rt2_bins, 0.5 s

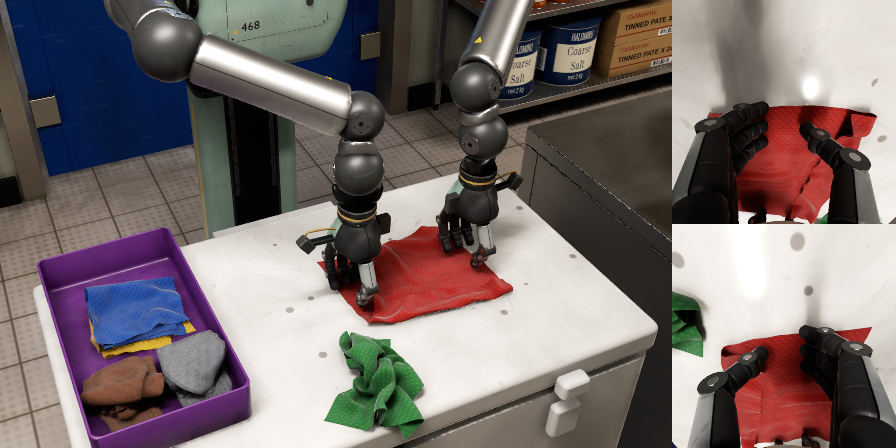R 574 -60 875, -3 0 -100, -100 -1 3, 35, tips 0 -27 145, 23 26 147, 0 26 146, -23 26 147. L 572 158 875, -3 1 -100, 100 1 -3, 36, tips 0 28 145, 23 -26 146, 0 -26 146, -23 -26 147. Base. Camera 1491 -527 1780, -72 34 -60, 43 90 0

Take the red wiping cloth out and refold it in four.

0 127 128 127 128 128 128 183 128 128 128 128 128 128 128 128 128 128 128 128 127 128 127 128 128 128 182 128 128 128 128 128 128 128 128 128 128 128 128 128 128 128
